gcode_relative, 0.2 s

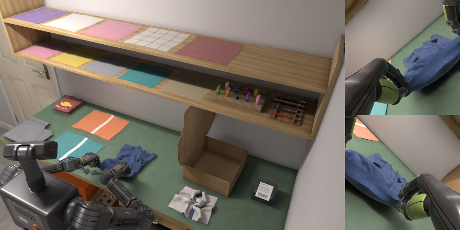R 510 -31 93, 39 -2 -92, 91 17 38, 0, tips 16 43 122, 21 58 125, 4 56 125, -13 53 122, -27 54 109. L 497 155 87, 40 -2 -92, -91 7 -40, 0, tips 15 -45 122, 21 -52 125, 4 -55 125, -12 -49 122, -28 -50 109. Base. Camera -438 -850 1384, 72 38 -58, 46 -89 0

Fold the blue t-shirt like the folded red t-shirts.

T1 G91 G1 X-17.4 Y-2.5 Z-21.6 A0.1 B-2.7 C0.0 S0.2
T2 G91 G1 X-11.4 Y-1.4 Z-18.1 A0.6 B-2.6 C-1.5 S0.0
